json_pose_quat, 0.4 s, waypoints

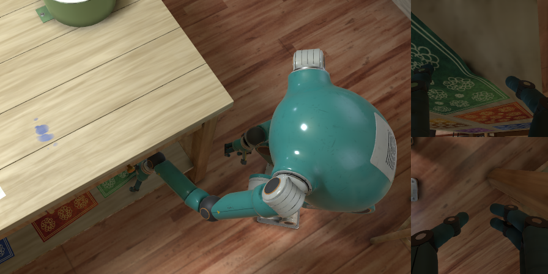R 292 -44 319, 23 -1 -97, 95 21 22, 30, tips 0 -24 145, 12 23 147, -12 23 147. L 687 145 246, 44 14 -89, -21 98 4, 112, tips 0 46 144, 12 -73 149, -12 -94 136. Camera 390 662 2124, 2 -38 -92, -97 -22 7
{"right": {"position": [0.292, -0.044, 0.319], "rotation": [0.095, 0.624, 0.773, 0.068], "gripper": 0.030, "thumb": [0.000, -0.024, 0.145], "index": [0.012, 0.023, 0.147], "middle": [-0.012, 0.023, 0.147]}, "left": {"position": [0.687, 0.145, 0.246], "rotation": [0.230, -0.100, 0.967, 0.046], "gripper": 0.112, "thumb": [0.000, 0.046, 0.144], "index": [0.012, -0.073, 0.149], "middle": [-0.012, -0.094, 0.136]}}

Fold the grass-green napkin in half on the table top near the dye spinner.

{"right": {"index": [0.012, 0.023, 0.146], "middle": [-0.012, 0.023, 0.146]}, "left": {"position": [0.687, 0.147, 0.243], "rotation": [0.229, -0.100, 0.967, 0.054], "gripper": 0.117, "index": [0.012, -0.082, 0.142]}}
